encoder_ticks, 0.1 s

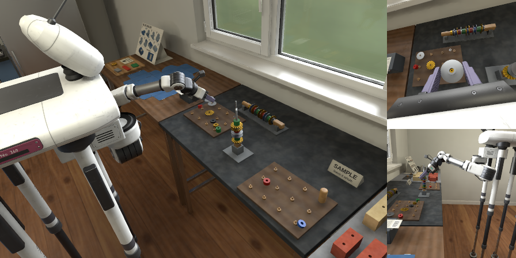R joints -94 90 75 129 114 70 -49, 713 213 228, 70 14 -70, 18 -98 -1, 52. Torso joints 689. Base. Camera 167 -838 902, 31 75 -58, 88 -47 -13
983,3077,2906,3511,3345,2845,1488,52,689,0,0,2048

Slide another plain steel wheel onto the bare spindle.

1032,3111,2859,3530,3302,2881,1447,48,689,0,0,2048
